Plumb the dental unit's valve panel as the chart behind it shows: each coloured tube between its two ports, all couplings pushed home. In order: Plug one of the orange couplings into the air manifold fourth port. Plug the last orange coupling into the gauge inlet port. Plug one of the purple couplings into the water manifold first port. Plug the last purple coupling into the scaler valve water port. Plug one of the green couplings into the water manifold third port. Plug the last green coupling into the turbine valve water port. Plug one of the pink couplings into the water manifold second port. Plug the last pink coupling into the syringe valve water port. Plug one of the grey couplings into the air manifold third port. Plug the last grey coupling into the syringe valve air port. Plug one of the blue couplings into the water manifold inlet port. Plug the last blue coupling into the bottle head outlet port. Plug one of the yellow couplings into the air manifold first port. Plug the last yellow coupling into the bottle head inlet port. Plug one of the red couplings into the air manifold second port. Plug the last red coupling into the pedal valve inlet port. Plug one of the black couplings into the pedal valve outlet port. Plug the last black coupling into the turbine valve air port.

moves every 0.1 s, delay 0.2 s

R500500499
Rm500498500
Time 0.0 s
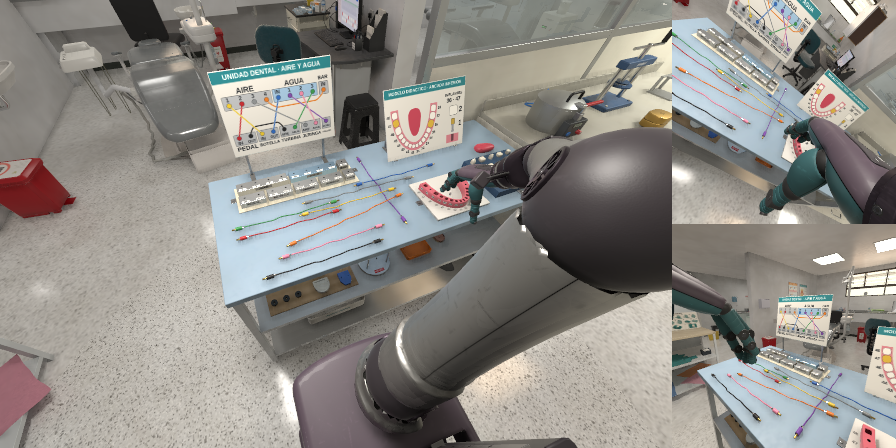C550 R580620368500600500467500594096t515488623i521606624m504606625r487607622l472604602e547530279

Ri498500500m500481499r500489501l500498501
Ri496500500m500456485r500458494l502476507
Ri495500500m502445462r502437467l506446496
Rm502459456r503449447l507439468
Ri498500500m502483469r502477457l505462455
Rl501489465
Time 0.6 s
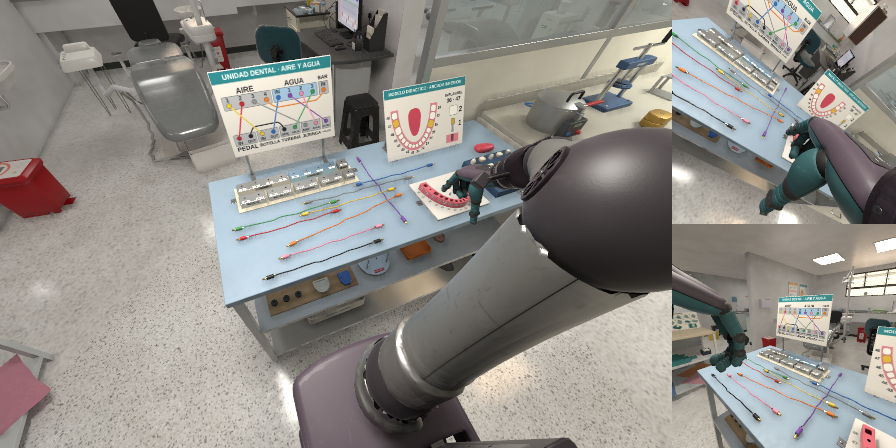C550 R580620368500600500467500594076t515488623i517605624m505552599r488550602l476562606e547530279

Rm500499494r500500496l500500486
Rm500500496r500500498l501500497
Rm500500497r500500498l501500498 B502497500
Rr500500498 B507489501
Rr500500498l500500498 B514479502
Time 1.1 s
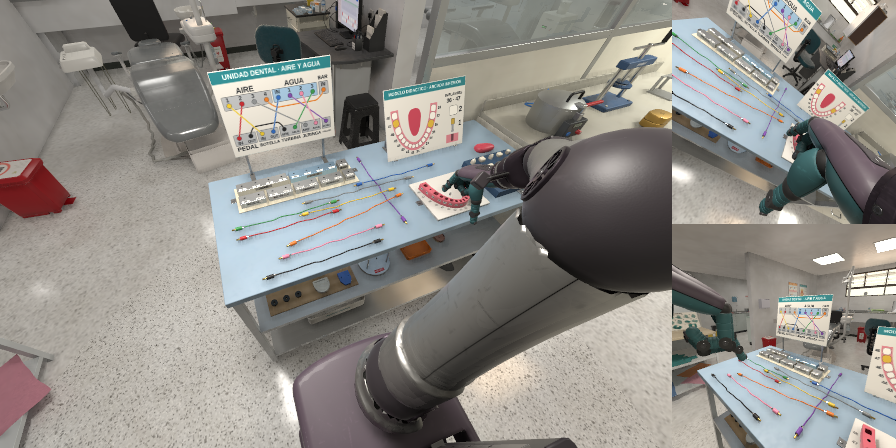C550 R580620368500600500467500594072t515488623i515605624m506544575r490539569l479538563e548530279

Rr500500498 B522468503
R502501503l500500499 B528459504
Rr500501499l500501499 B533451505
Rr500501499 B536447506
B538445506
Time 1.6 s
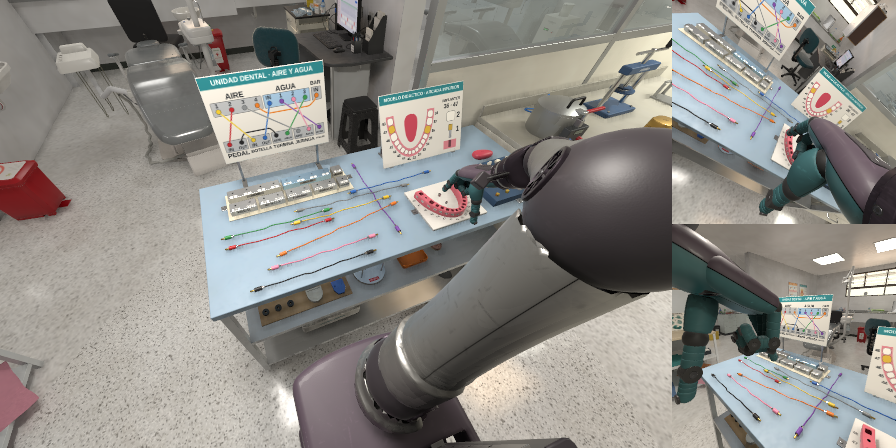C550 R580620368500600500467500594072t515488623i515605624m506544575r490539567l479538560e546530277

B537445505
B536446505
B533450505
B529457505
B523466503
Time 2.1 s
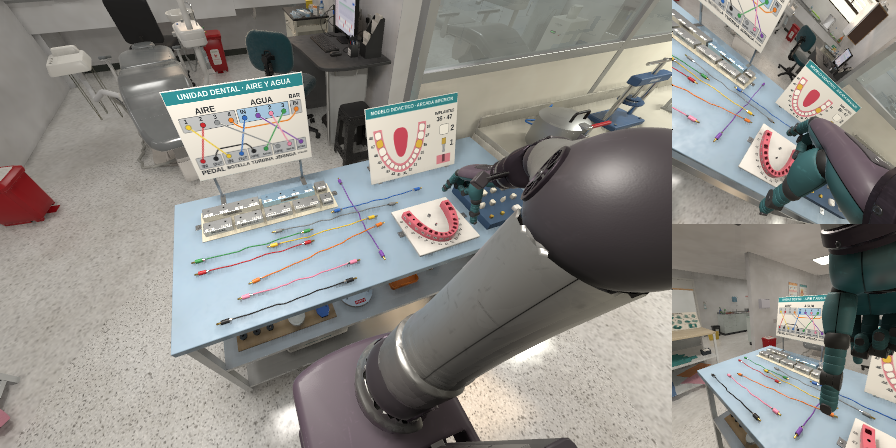C550 R580620368500600500467500594072t515488623i515605624m506544575r490540566l479539560e547530278

B517475502
B510486501
hold
hold
hold
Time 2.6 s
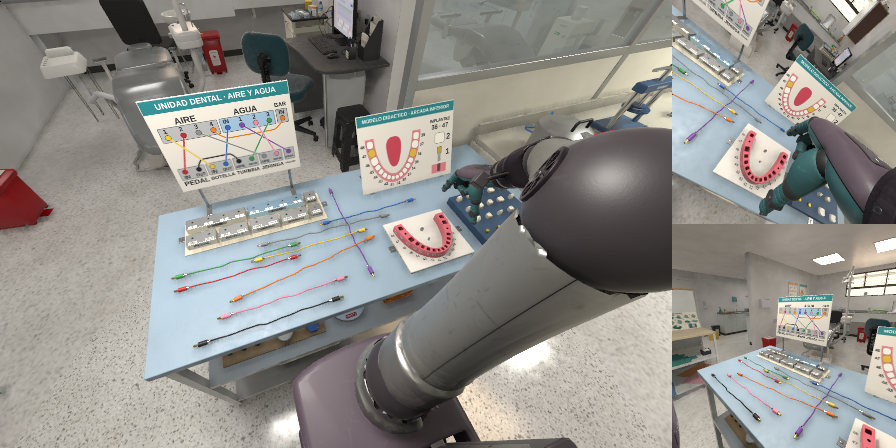C550 R580620368500600500467500594072t515488623i515605624m506544575r490540566l479539560e546530278

hold
hold
hold
hold
R491502498t500504501i500496501
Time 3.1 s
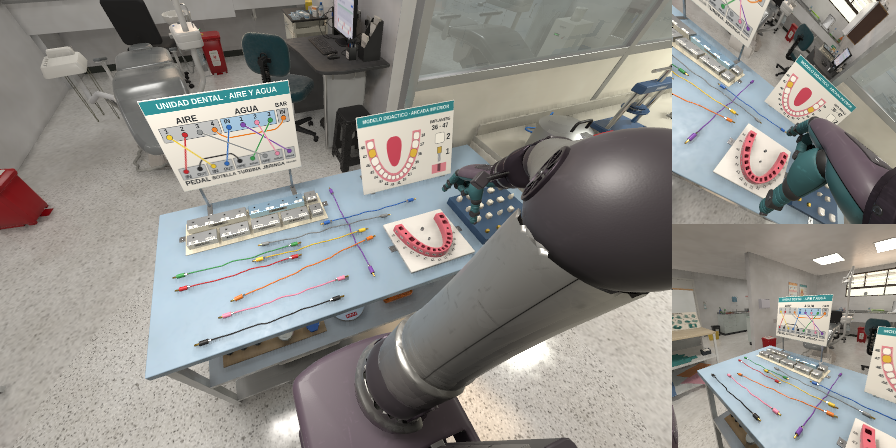C550 R580620368500600500467500594072t515488623i515605624m506544575r490540566l479539560e547530279

R480506496498498501500t500512501i500489501
R464511494495494503500t500512501i500487501
R452515493491490506500t500512499i500487495
R439519491485483510500t500510493i500487487
R430523490480477514500t500512486i500487483
R423526489476473517500t501511484i501490488
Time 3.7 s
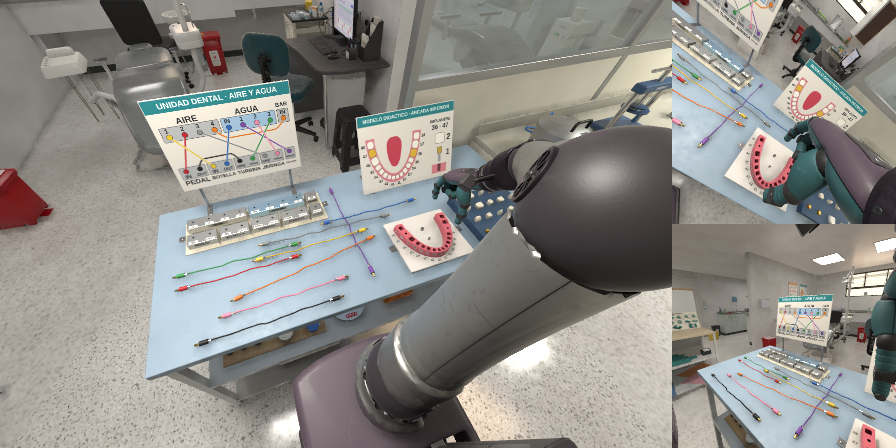C550 R568624367496600494460504592048t515503624i516588623m506544575r490540566l479539560e546530280

R420527489475471518500t501511489i501490495
R419527488476473518500t501512494i501490499
R417528487478475517500t501510498i501495500
R417528487481479515500t500503499i500496500e523529555
R417529486484481514500i500498500
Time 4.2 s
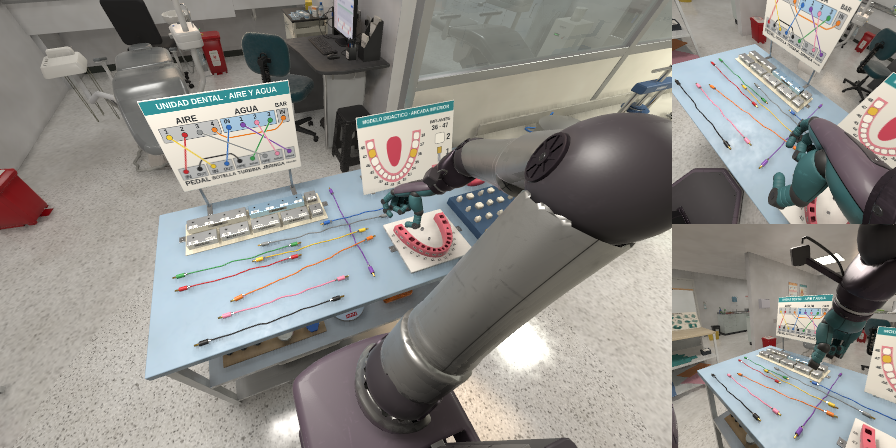C550 R536634361483589458427517566020t517522607i517569608m506544575r490540566l479539560e558537296

R418529486488486512500t500499500
R418529486491489510500t500503500
R419529486495493508500
R419530485499497506500t500503499i501495498m500500499r500500499l500500499
R420531485503501504500t500502500i500499500m500500499r500500499l501500500
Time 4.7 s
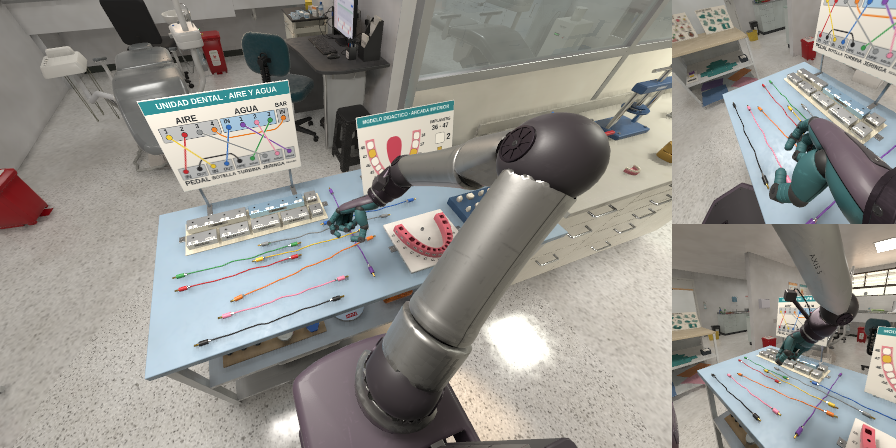C550 R502646355481575436411514543016t517525606i517567608m506544575r490540566l479539560e562549318

R420531485506504503500t501504499i501495498m500500499l500500499
R421532486510507501500t501500501i500502501m500500501l500500501
R422533486513510499500m500500501
R424535486516512497500r500500501
R427536486517513497500
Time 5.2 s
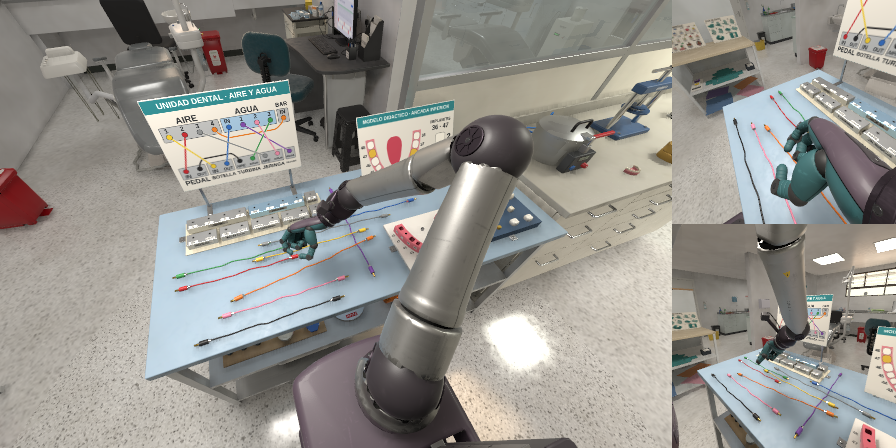C550 R468659349476577440411508545011t518528606i518565607m506544574r490540566l478539560e553557332

R435536487515511497500
R444534489513510497500l500500499
R455532491509507498500
R465530493506505498500
R477527496
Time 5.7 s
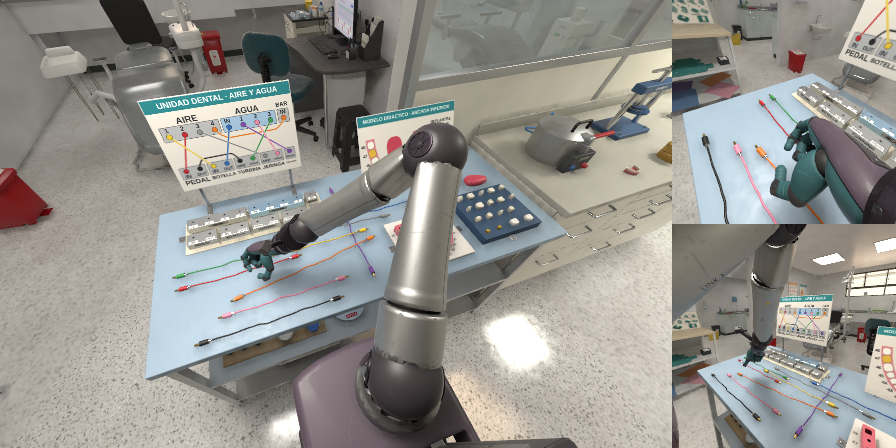C550 R440674345473587460419502558013t518527607i518567608m506544574r490540566l478539560e539569345

R486522497502501500500
R494514498
hold
hold
hold
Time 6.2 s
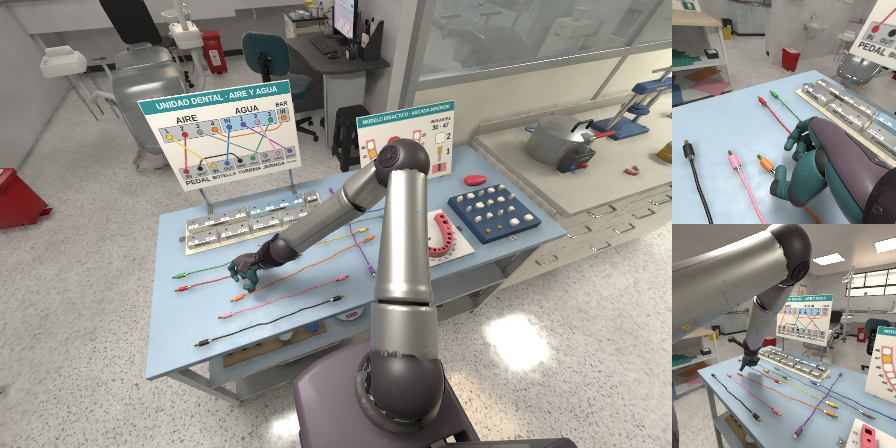C550 R432684343473589464421500561013t518527607i518567608m506544574r490540566l478539559e534579351

hold
hold
hold
R502499499
hold
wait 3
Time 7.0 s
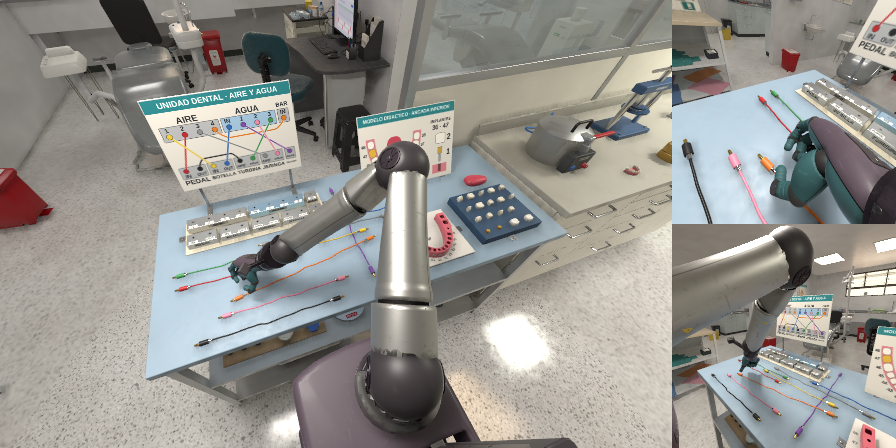C550 R432684343472589464421500561013t518527607i518567608m506544574r490540566l478539559e535580351

R498506495500505500500t500502499i500498499r500500499
R495513491500509500500t500506498i500495498m500500498r500501498l501500499
R493520488500514500500t500502499i500498499m500500499r500500499l501500500
R492523488500516500500t500505498i501495498m500500498r500500498l501500499e503550516
R493522489500513500500t500499500i500499500m500500501r500500501l500500501
R496520491500509500500t500503499i500496499m500500499r500500499l500500499
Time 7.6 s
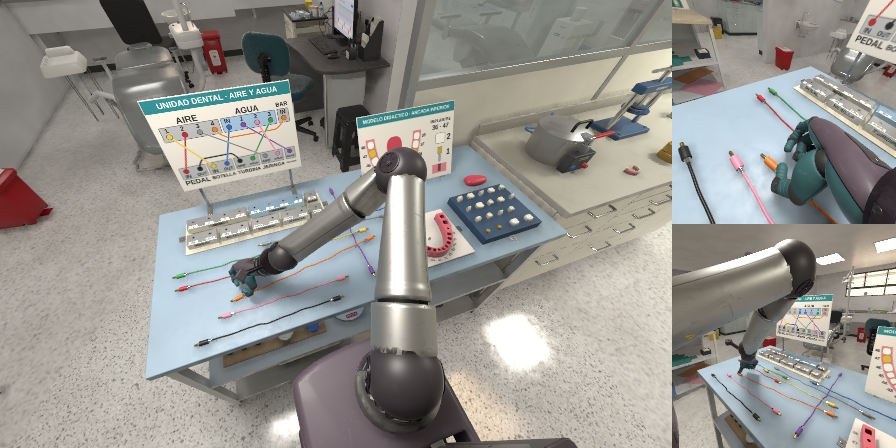C550 R430689341469589467427500569008t518531605i518564607m506544573r490540565l479539559e535590355

R498515495t500499501i500500501m500500501r500500501l500500501
R499512497t500504499i500496499m500500499r500500498l500500499
Rt500498502i500502502m500500502r500500501l500500501
Rt500498501
R501501499
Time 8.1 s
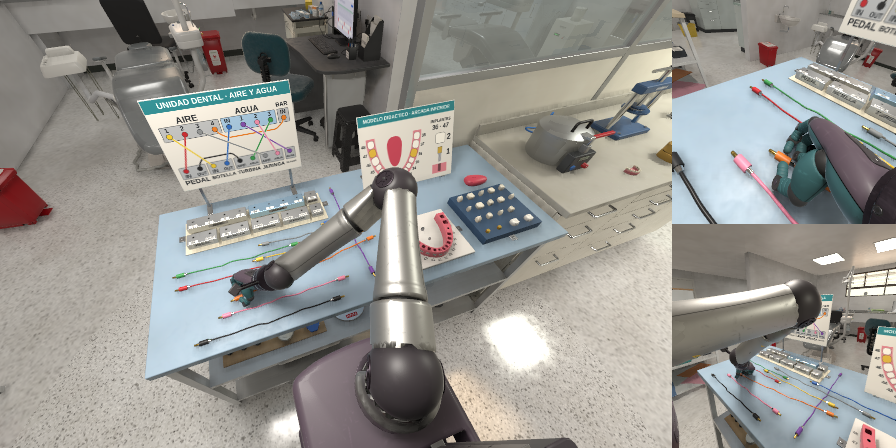C550 R428696338466589470435500576003t518533605i518560606m506543572r490540564l479539559e535601358

Rt500504501i500496501
hold
Ri500495500
Rt499500499i500498499
Rt500504496i501494496m500500498r500500498l500500498
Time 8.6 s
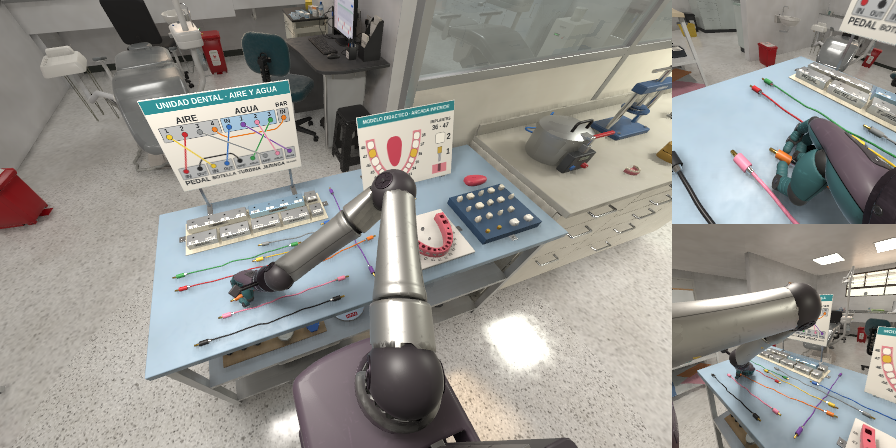C550 R428696338466589470435500576003t518534607i518560609m506543574r490540566l478539559e535601358

Rt501508494i502491494m500500497r500500497l501500497
Rt501510495i502491495m500500497
Rt501508497i501492497m500500497r500500497l501501497
Rt500504500i500495499m500500497r500500497
Rt500503500i500496499m500500497l500500498
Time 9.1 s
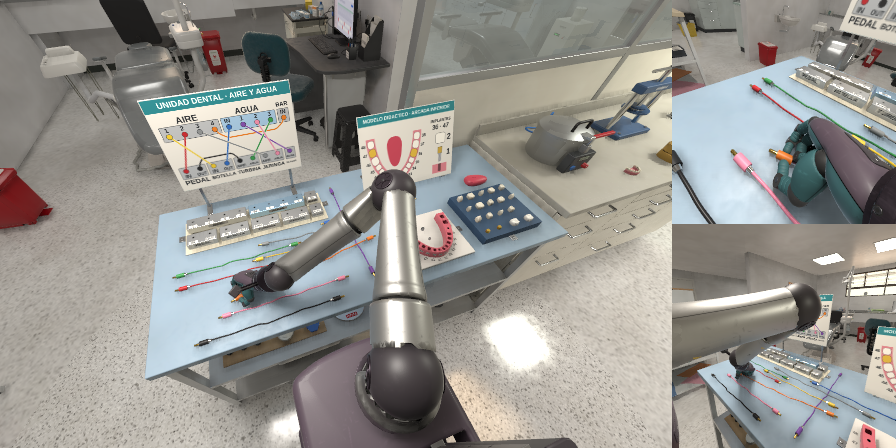C550 R428696338466589470435500576001t518535605i519558607m506543571r490540563l479539557e535601358

Rt501504498i501495498m500500497r500500497l500500498
Rt501506497i501494497m500500497l500500498
Rt501507497i501493497m500500497r500501497l500501498
Rt501508496i501492496m500500497l500501498
Rt501509496i502491496
R501496499t502515493i503487493m500501498r499501499l500501499
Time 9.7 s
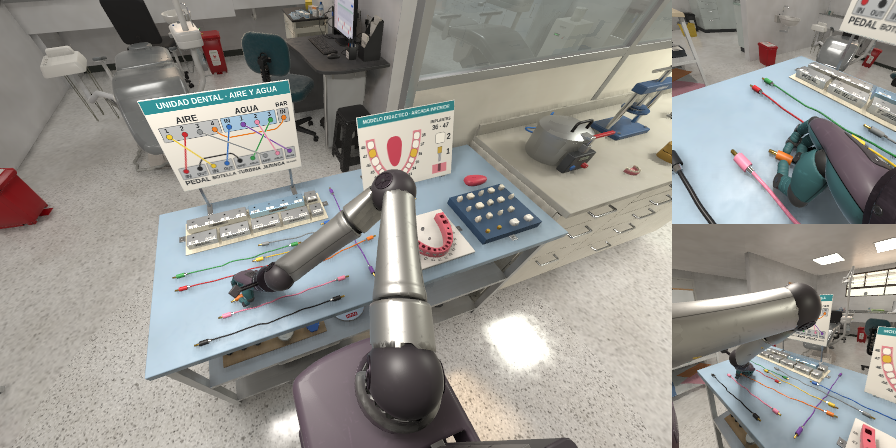C550 R428696338466589470435500576001t518534605i518558607m506543565r490540558l479541553e535601358

R500488499t502517491i503485491
R498475496502500500500t502516492m500501499r500501499
R495461492504498499500t501510495i502489494m500501499r500501499l500500499
R486450484511495496500t501507497i501492496e472441483
R473445474520491492500r500501499
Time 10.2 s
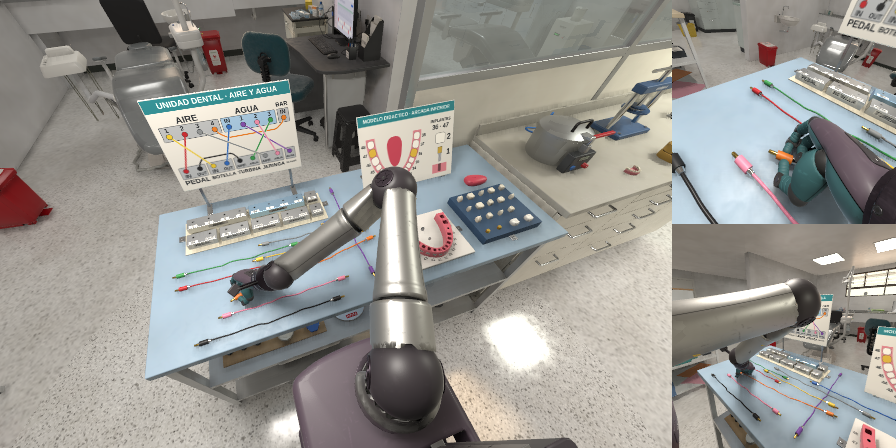C550 R428692338466589471435500576001t517536605i519558607m506545563r490542556l478542551e534594356

R462448483529487488500t502509496i502490495
R457456510535484486500t502509496i502491495r500501500e432432454
R462464543538483485500t502510495i502489494e446448456
R472472567539483484500t502510496i502490495e463467467
R482478579540482484500t502509496i502491495
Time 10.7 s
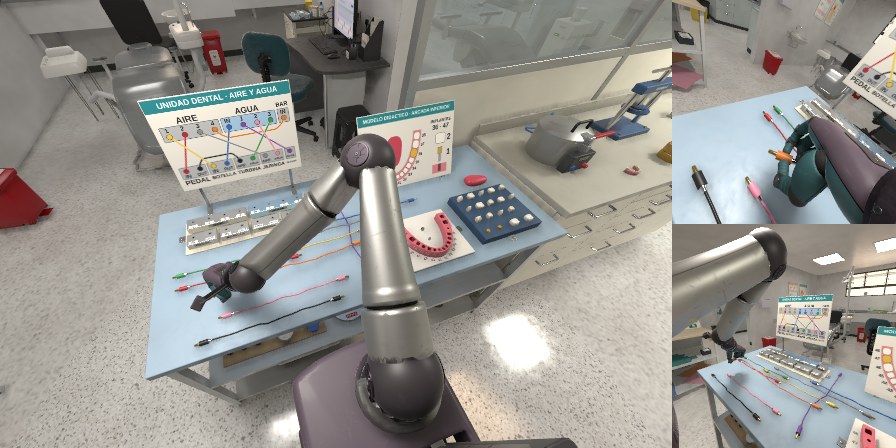C550 R417673336481598499423486562001t518535606i519558608m506545562r490543556l478542550e511567342

R490484584540482484500t501510495i502490494
R495488585540482485500t502512494i502488493
R499491586540482485500t502514493i503486492e489513506
R502494586539483485500t502516492i503485491e493521513
R504498585539483485500t502517491i503484490e496528519
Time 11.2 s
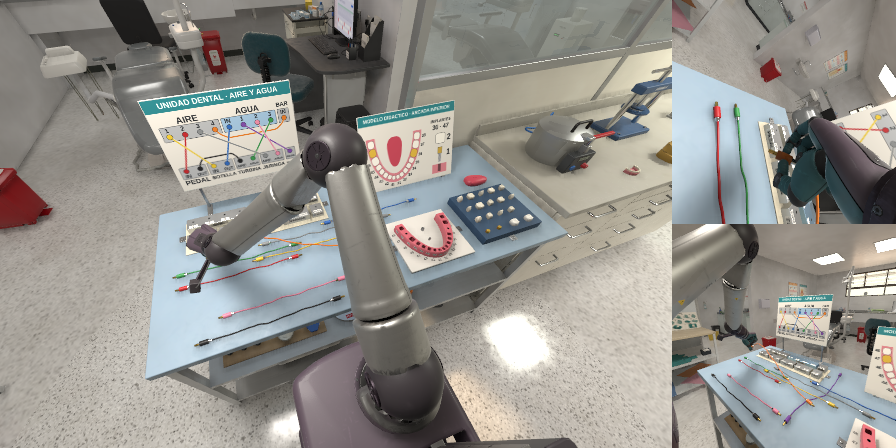C550 R410665367496589545408479533001t518535605i518558608m506545562r490543556l478542550e503562336

R505500580537484486500e499532521
R505502573533485487500i503483489e501534522
R505503563527488490500e503533521
R504503554519491493500e504531519
R504504543511495496500e505526515
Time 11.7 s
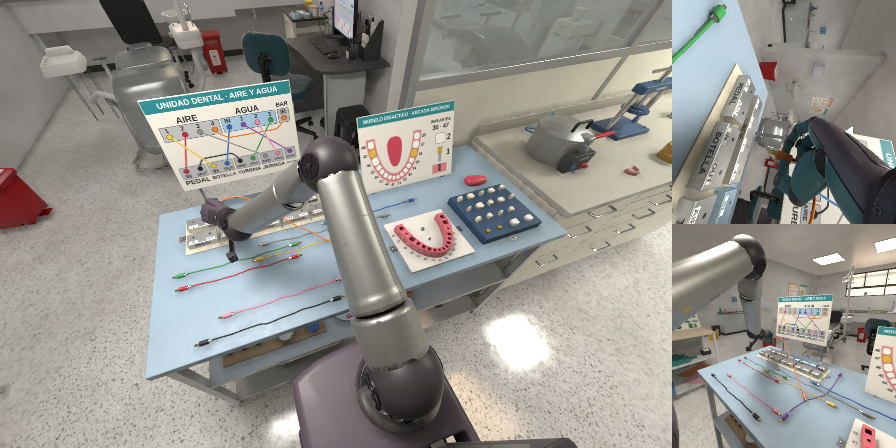C550 R411663405495552585400492499001t518536605i519558608m506545562r490543556l478542550e501574343

R503503533
R502502522t502513494i502487492
Rt502508497i501491495r500501499
Rt502507498i500492496
Rt502507497
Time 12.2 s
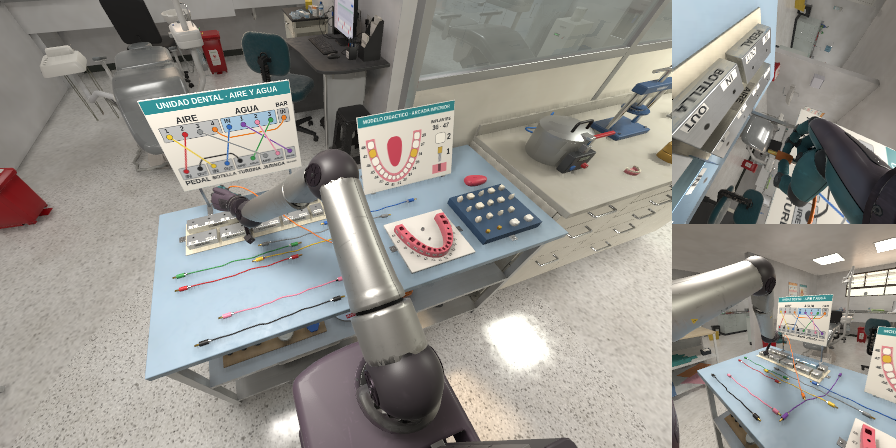C550 R411664421492540591400498493001t518536606i521558608m506545562r490543556l478542550e502582347

hold
R501499500501500500500
hold
hold
R501499499
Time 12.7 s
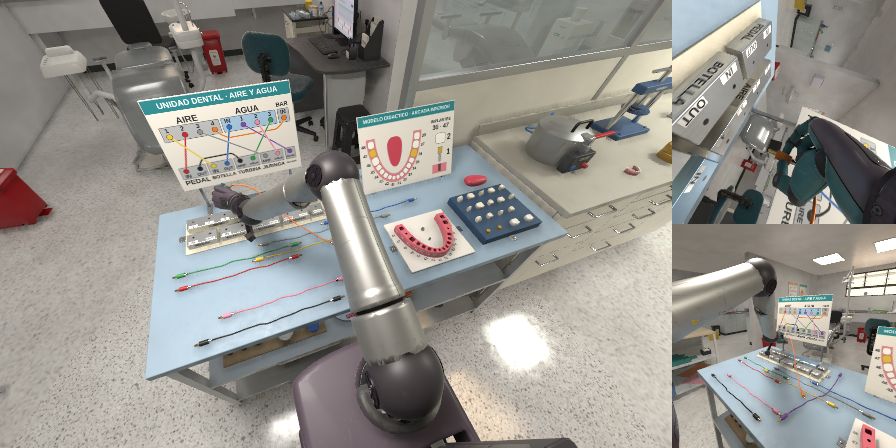C550 R411664422492540591400498493002t519535606i518558608m506545562r490544555l478542550e502582348

hold
hold
hold
hold
hold
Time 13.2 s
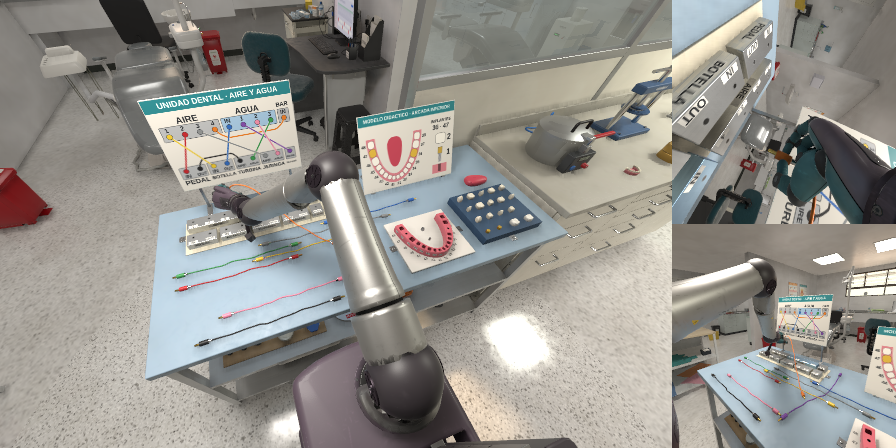C550 R411664422492540591400498492002t519535606i518558608m506545562r490544555l478542550e502582348

hold
hold
hold
hold
hold
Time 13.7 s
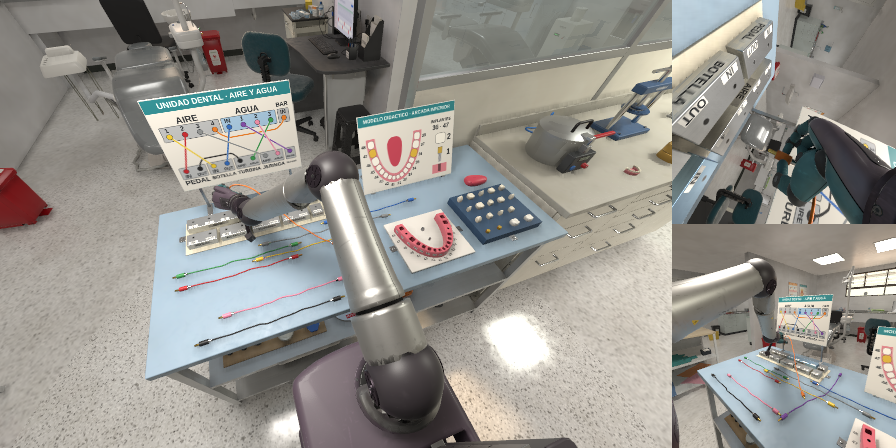C550 R411664422492540591400498492002t519535606i518558608m506545562r490544555l478542550e502582348

hold
hold
hold
hold
R501509503500500499500
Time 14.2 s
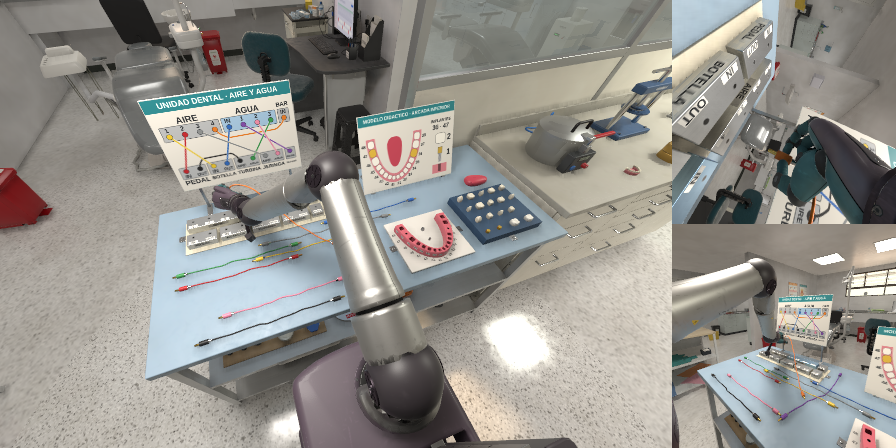C550 R411664422492540591400498492002t519535606i518558608m506545562r490544555l478542550e502582348

R501519507500500497500
R501530509500500495500
R501534509500500494500
R501531505
R501525503
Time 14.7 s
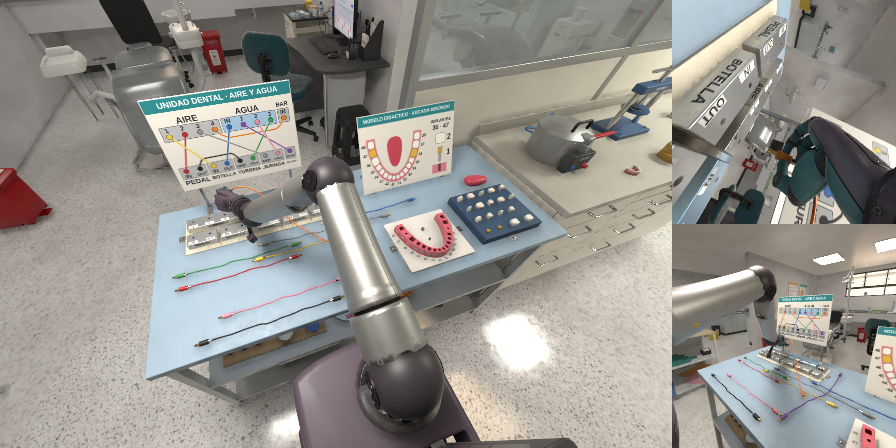C550 R411672425494540591400503493002t519535606i518558608m506545562r490544555l478542550e499588349

R502514501
hold
hold
hold
R501501499500499499500
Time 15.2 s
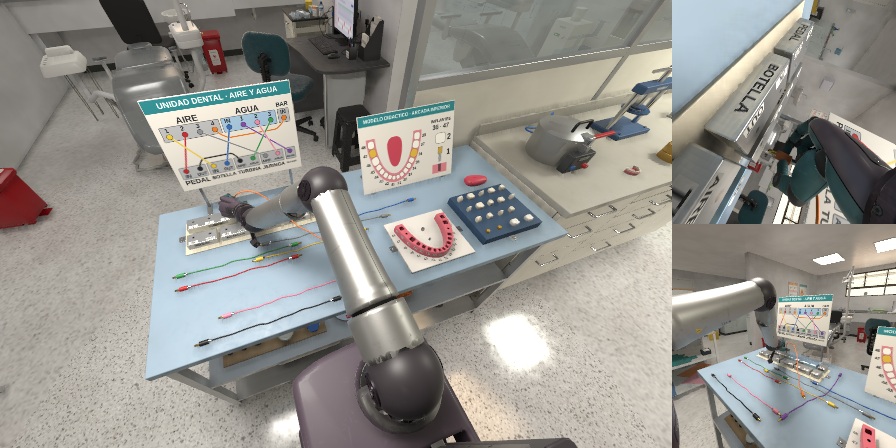C550 R411679426495540591400505493002t519535606i518558608m506545562r490544555l478542550e497593349

R501503499499499499500
R501506499e502506502
R501507500499500500500e502509503
R501507500
R501506500
hold
